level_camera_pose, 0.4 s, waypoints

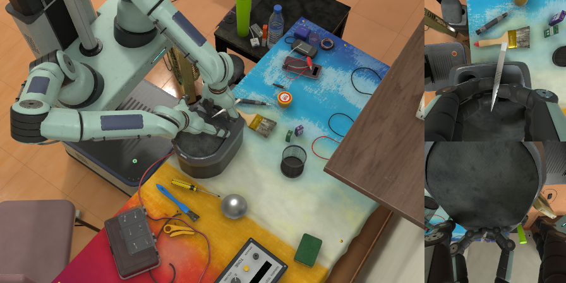R -91 1473 856, 35 79 50, -77 -6 64, 152, tips 0 -94 175, 15 92 177, -15 92 177. L -39 1498 881, 2 100 3, 80 0 -60, 0, tips 0 11 158, 15 -8 160, -15 -5 159. Camera 2341, -4 89 46, 100 4 0
R477868464535579550423494564152t500500500i500500500m500500500 L490874470502600503580500440000t500500500i500500500m500500500

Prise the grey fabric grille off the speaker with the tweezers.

R477869465535579551423494564152 Lt500494496i500507496m500502498
